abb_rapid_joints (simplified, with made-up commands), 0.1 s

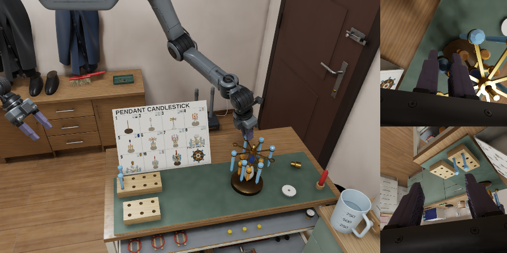R joints 12 55 -52 111 -37 -17 36, 349 -147 299, 21 57 -79, -94 34 0, 60. L joints -4 20 35 74 -8 -80 -90, 289 652 224, -15 26 -95, 88 47 -1, 19. Torso joints 772. Base. Camera 1217 373 1016, -78 3 -63, 3 100 2
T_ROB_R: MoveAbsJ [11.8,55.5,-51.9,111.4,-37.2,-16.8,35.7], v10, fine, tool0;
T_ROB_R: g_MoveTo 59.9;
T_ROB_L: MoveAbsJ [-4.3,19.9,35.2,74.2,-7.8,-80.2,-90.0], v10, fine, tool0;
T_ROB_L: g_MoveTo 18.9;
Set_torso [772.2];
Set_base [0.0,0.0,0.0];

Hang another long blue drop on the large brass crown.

T_ROB_L: MoveAbsJ [-4.2,19.9,34.9,73.2,-7.7,-79.2,-89.8], v40, fine, tool0;
T_ROB_L: g_MoveTo 9.9;
Set_base [0.0,0.1,0.0];
